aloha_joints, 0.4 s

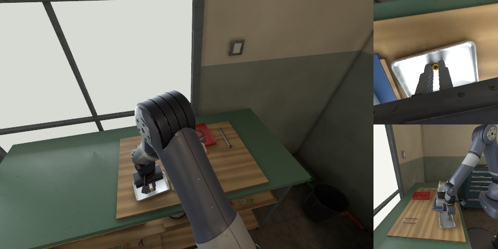R joints -25 49 93 0 38 15, 454 188 32, -1 0 -100, -17 99 0, 13. Torso joints 543. Base. Camera 23 134 757, 73 -18 -65, -24 -97 0
[-0.444, 0.856, 1.628, 0.003, 0.663, 0.270, 0.12, 0.543, 0.000, 0.000, 0.000]

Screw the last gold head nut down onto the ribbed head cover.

[-0.445, 0.838, 1.631, 0.003, 0.678, 0.271, 0.00, 0.543, 0.000, 0.000, 0.000]
